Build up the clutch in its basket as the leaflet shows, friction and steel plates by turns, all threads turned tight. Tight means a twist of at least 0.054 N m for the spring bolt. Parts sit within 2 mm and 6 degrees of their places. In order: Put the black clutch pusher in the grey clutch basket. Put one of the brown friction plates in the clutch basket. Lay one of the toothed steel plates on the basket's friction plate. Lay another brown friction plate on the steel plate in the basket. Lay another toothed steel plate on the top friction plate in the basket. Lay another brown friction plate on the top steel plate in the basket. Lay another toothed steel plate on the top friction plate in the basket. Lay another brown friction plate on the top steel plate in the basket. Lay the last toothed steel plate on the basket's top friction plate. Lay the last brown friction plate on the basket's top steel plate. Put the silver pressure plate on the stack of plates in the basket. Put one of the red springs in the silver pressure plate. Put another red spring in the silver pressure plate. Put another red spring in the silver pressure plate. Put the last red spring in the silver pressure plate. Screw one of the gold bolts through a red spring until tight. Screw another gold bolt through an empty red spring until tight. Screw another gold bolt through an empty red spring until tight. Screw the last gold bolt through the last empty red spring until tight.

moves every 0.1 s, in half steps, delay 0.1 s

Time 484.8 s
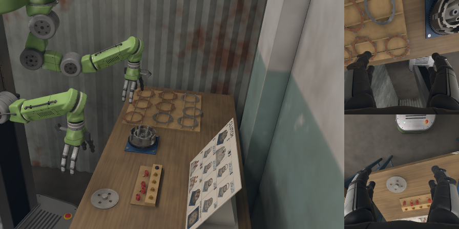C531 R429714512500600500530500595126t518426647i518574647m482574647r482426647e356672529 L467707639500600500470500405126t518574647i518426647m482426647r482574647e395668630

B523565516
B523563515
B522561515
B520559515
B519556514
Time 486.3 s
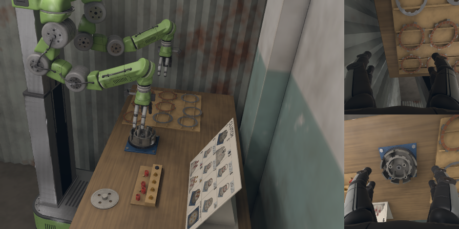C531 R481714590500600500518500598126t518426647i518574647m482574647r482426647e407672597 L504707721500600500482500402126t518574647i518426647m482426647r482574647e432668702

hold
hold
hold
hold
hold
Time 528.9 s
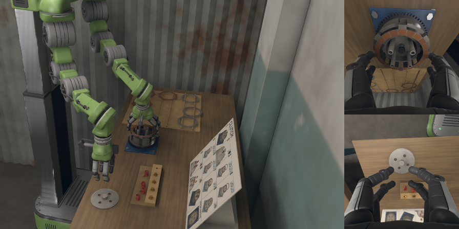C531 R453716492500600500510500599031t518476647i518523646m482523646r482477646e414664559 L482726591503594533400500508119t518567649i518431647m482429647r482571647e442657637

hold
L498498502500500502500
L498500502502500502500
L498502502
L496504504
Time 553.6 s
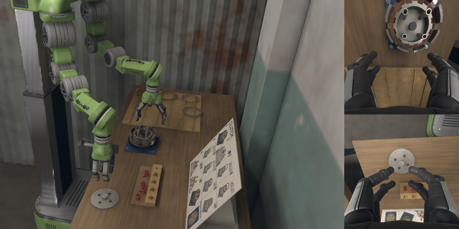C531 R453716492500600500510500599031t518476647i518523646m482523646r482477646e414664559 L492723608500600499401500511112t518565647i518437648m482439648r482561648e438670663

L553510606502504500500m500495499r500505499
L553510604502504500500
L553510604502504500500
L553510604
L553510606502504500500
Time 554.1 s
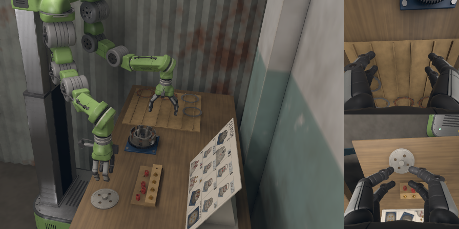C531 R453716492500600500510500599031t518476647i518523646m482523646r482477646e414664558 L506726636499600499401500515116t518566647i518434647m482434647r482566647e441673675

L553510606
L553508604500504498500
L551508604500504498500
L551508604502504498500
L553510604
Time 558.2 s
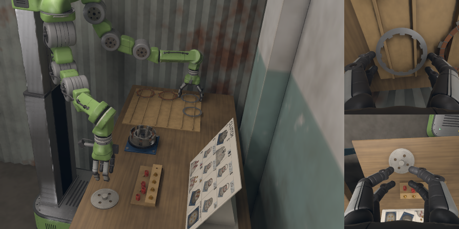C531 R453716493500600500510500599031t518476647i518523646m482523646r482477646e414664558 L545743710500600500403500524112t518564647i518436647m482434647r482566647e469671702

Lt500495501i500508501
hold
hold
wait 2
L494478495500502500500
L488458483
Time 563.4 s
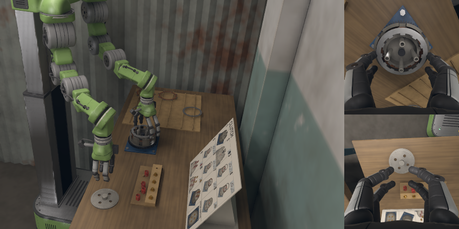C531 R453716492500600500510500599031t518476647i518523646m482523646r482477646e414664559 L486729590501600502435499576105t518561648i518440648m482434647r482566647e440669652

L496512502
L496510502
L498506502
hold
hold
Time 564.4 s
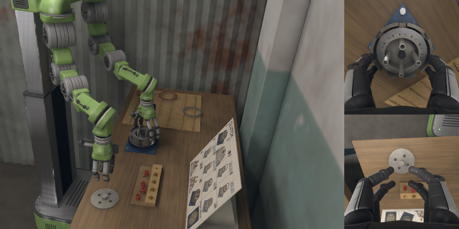C531 R453716492500600500510500599031t518476647i518523646m482523646r482477646e414664559 L486732590501600502435499576107t518561650i518438648m482434647r482566647e440670652

Lt500503500i500498500
Lt501505499i500497500
Lt501507498i500496500
Lt501510497i500496499
Lt500508497i500495499
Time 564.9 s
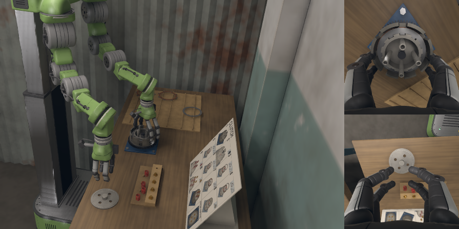C531 R453716492500600500510500599031t518476647i518523646m482523646r482477646e414664559 L486732590501600502435499576116t518566649i518434648m482434647r482566647e440670652

Lt500501500i500497499
Li500499499
L498494502t500499500i500498499m500495500r500505500
L498474502m500494500
L499452508r500504500
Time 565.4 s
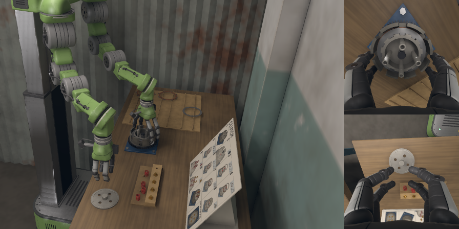C531 R453716492500600500510500599031t518476647i518523646m482523646r482477646e414664559 L486732590501600502435499576124t519571647i518431647m482433647r482567647e440670652

L505452538500496500500m500499500
L514466571500492500500
L521486599500488500500
L524500612500486500500
L524510618500486502500
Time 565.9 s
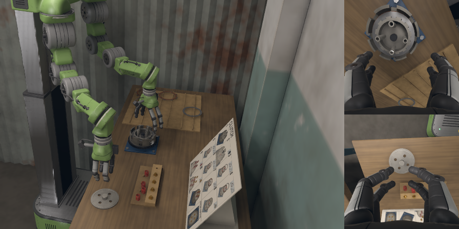C531 R453716492500600500510500599031t518476647i518523646m482523646r482477646e414664559 L488723602502600501432500573126t519572646i518429646m482429647r482571647e438669661

L526512618500486502500
L526512618502486502500
L524512618502486500500
L524512618502486500500
L524512620502486500500
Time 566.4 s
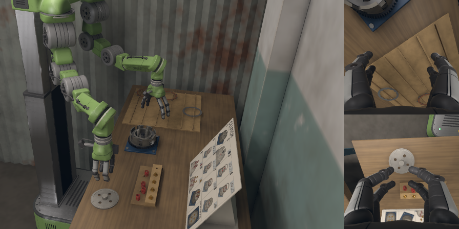C531 R453716492500600500510500599031t518476647i518523646m482523646r482477646e414664558 L495725633501600501423500564126t519572646i518429646m482429647r482571647e433674678

L524510618500486500500
L524512618500486500500
L524512618502486500500
L524512616502486500500
L524510616500484500500
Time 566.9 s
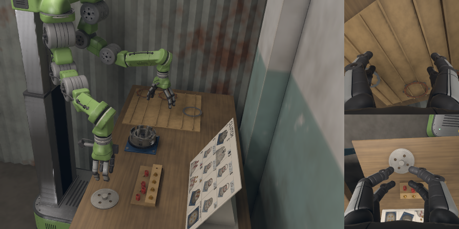C531 R453716493500600500510500599031t518476647i518523646m482523646r482477646e414664558 L502729664500600500415500553126t519572646i518429646m482429647r482571647e429676689

L524510618500484500500
L524510618502486500500
L524512616502486500500
L524512610502486500500
L521510601502488500500
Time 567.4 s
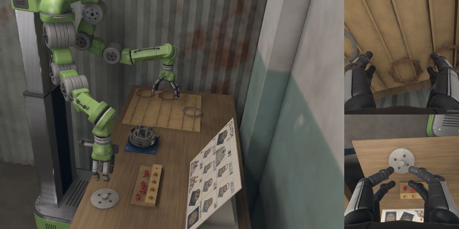C531 R453716492500600500510500599031t518476647i518523646m482523646r482477646e414664558 L508732695500600499409500541126t519572646i518429646m482429647r482571647e432677696

L517510579502492498500
L511512555500494498500
L505514532
L501512512502498500500
L498510502
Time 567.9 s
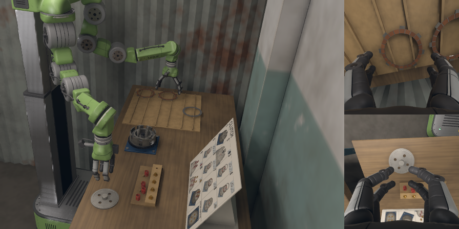C531 R453716493500600500510500599031t518476647i518523646m482523646r482477646e414664558 L512735713500600499406500534126t519572646i518429646m482429647r482571647e436678701

hold
hold
L498500502
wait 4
L498500500
hold
L498500500
hold
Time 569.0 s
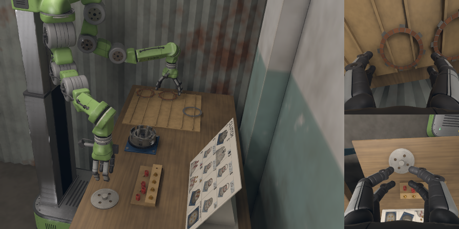C531 R453716493500600500510500599031t518476647i518523646m482523646r482477646e414664558 L512737713500600500406500534126t519572646i518429646m482429647r482571647e436679701

hold
L500514502
L500528502
L498528502
L498520502
L498512502
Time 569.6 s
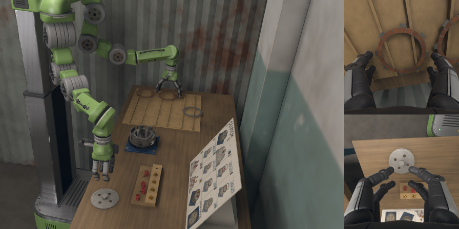C531 R453716493500600500510500599031t518476647i518523646m482523646r482477646e414664558 L512741713499600500406499534126t519572646i518429646m482429647r482571647e436680701

L498506502
L498502500
hold
hold
hold
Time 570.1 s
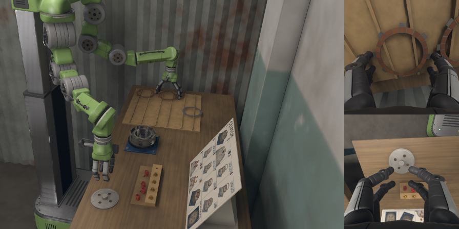C531 R453716493500600500510500599031t518476647i518523646m482523646r482477646e414664558 L512743713500600500406500534126t519572646i518429646m482429647r482571647e436681701

L498500502t500499500i500503501
Lt500493502i500507502
Lt500493502i500507502
Lt500493502i500507502
Lt500492502i500508502
Lt499491503
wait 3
L497478494t500493501i500509502
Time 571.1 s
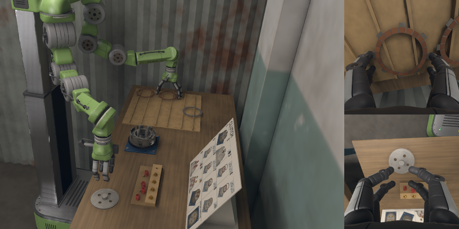C531 R453716492500600500510500599031t518476647i518523646m482523646r482477646e414664558 L512743713500600500406500534119t518566649i518431647m482429647r482571647e436681701

L494458480
L486456449500498500500
L475468416500494500500
L471478396500492500500
L470482390498492500500
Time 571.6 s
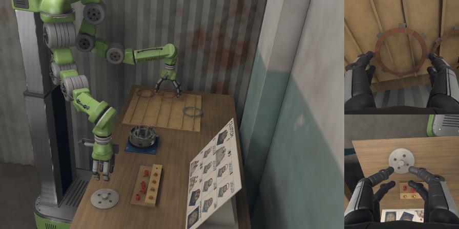C531 R453716493500600500510500599031t518476647i518523646m482523646r482477646e414664558 L510735702500600500405500532119t518566648i518431647m482429647r482571647e433678698

L470482388498494500500
L470484390498494502500
L470484390498494502500
Re500498500 L470482388498492500500e500498476
L470482386498492500500e504502472
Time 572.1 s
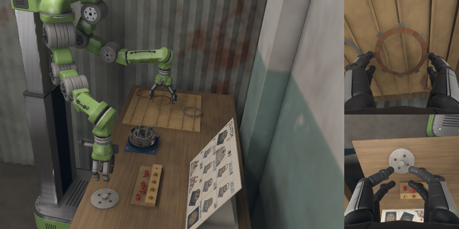C531 R453716492500600500510500599031t518476647i518523646m482523646r482477646e414664558 L502731673500600501403500526119t518566648i518431647m482429647r482571647e428675691

L470484388498494500500e509496469
L470482388498494500500e513488465
L468484390498492502500
L470482388498492502500
L470482388498494500500
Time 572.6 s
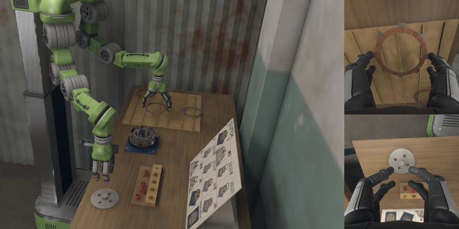C531 R453716492500600500510500599031t518476647i518523646m482523646r482477646e414663559 L495726642500600501402500519119t518566648i518431647m482429647r482571647e430673682

L470482390498494500500
L468482390496492500500
L468480388496492500500
L470482390498494500500
Re502498498 L473490398498494500500e516484432
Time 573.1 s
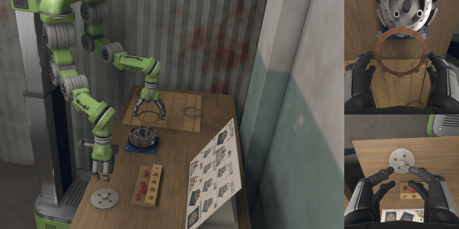C531 R453716492500600500510500599031t518476647i518523646m482523646r482477646e414663559 L487722612499600501401499512119t518566648i518431647m482429647r482571647e435666668

L476498410498494498500
L483516439498496498500
L491528471
L495530492
L498518502
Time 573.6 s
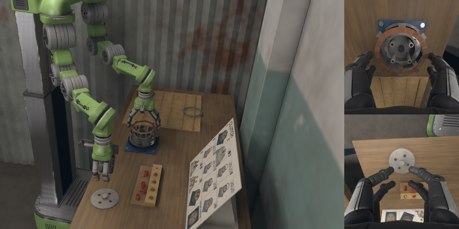C531 R453716492500600500510500599031t518476647i518523646m482523646r482477646e414663559 L482724592500600501400499508119t518566648i518431647m482429647r482571647e438664655

L498510504
L498506502
hold
hold
hold
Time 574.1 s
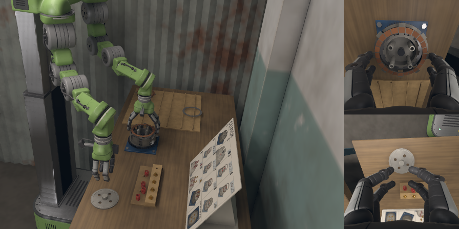C531 R453716492500600500510500599031t518476647i518523646m482523646r482477646e414663559 L482727591500600500400500508119t518566648i518431647m482429647r482571647e437665655

hold
hold
hold
L498498504
L498496504
hold
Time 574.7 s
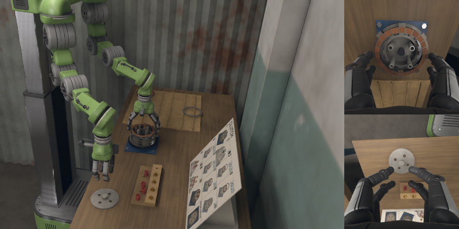C531 R453716492500600500510500599031t518476647i518523646m482523646r482477646e414663559 L482727592500600500400500509119t518566648i518431647m482429647r482571647e437665655

hold
hold
L500500502498500502500
hold
L498504502500500502500
L498508502
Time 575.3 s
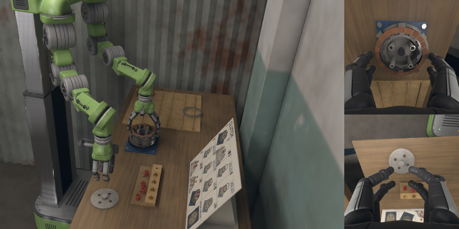C531 R453716492500600500510500599031t518476647i518523646m482523646r482477646e414663559 L483727592499600499400499508119t518566648i518431647m482429647r482571647e438665655

L498512502
L498516504
L498516504
L498514502
L498510502
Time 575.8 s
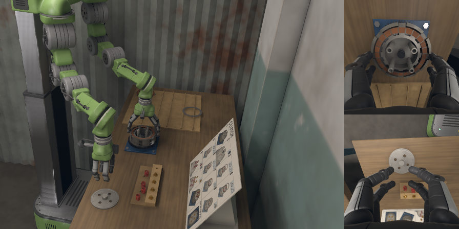C531 R453716492500600500510500599031t518476647i518523646m482523646r482477646e414663559 L482732592498600500400498508119t518566648i518431647m482429647r482571647e438667655

L498506502
hold
L498500502
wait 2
Lt500500501i500500501
Lt500496502i500502502
hold
Lt500495502i500502501
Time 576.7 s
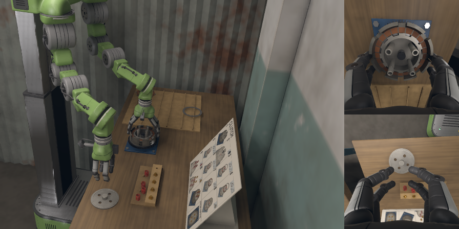C531 R453716492500600500510500599031t518476647i518523646m482523646r482477646e414663559 L482733592498600500400498508121t518566649i518430647m482429647r482571647e438667655

Li500500501
Lt500496502i500499500
Lt500499501i500497499
Lt500506498i500496498
Lt500511496i500495498
Lt500511495i500497499
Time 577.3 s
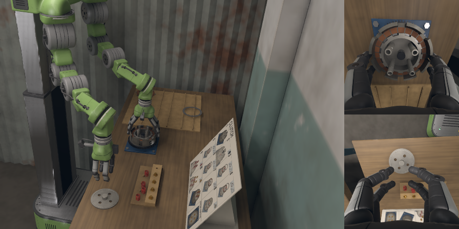C531 R453716492500600500510500599031t518476647i518523646m482523646r482477646e414663559 L482733592498600500400498509126t518568649i518426646m482429647r482571647e438667655

hold
Lt500502499
L498494502t501494501i500506501m500503500r500498500
L498472502t501491501i500508501m500505500r500495500
L503450508
